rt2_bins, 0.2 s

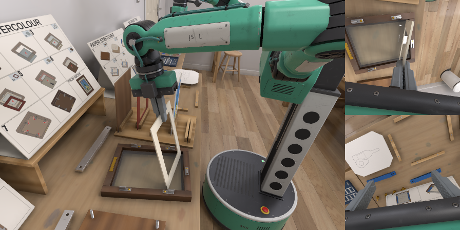R 578 9 1109, 0 0 -100, 0 100 0, 110. L 417 618 1005, -27 -1 -96, -96 -6 27, 2. Base. Camera 253 1063 1316, 24 -81 -54, -94 -33 7

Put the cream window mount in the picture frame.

0 128 128 128 128 128 128 0 121 130 128 128 128 148 254 128 128 128
